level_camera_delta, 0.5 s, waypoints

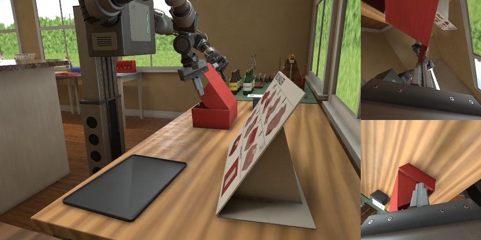R 77 180 1084, 30 94 15, -88 34 -35, 0. L 157 99 1347, -33 0 -94, 74 -62 -26, 2. Base. Camera 1146, -1 26 96, 100 3 0

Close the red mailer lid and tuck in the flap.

R526546513541561533501 L500500500500500501498 B500499500
